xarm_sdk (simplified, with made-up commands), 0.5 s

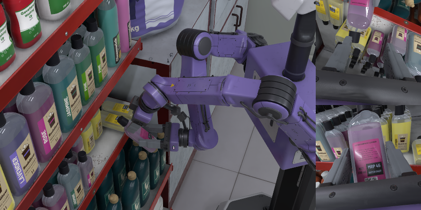R 500 -122 132, 93 -36 -2, -36 -93 0, 59. L 537 -81 254, 29 -39 -87, 51 83 -20, 56. Camera 736 945 1305, -19 -70 -69, -96 27 -1
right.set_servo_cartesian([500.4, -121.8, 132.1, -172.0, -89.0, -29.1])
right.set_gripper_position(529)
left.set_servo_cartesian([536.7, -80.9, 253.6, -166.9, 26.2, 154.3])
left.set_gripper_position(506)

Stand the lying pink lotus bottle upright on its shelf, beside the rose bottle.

right.set_servo_cartesian([500.5, -91.3, 137.4, -0.5, -85.0, -199.2])
right.set_gripper_position(442)
left.set_servo_cartesian([541.3, -88.2, 256.1, -166.2, 29.3, 151.6])
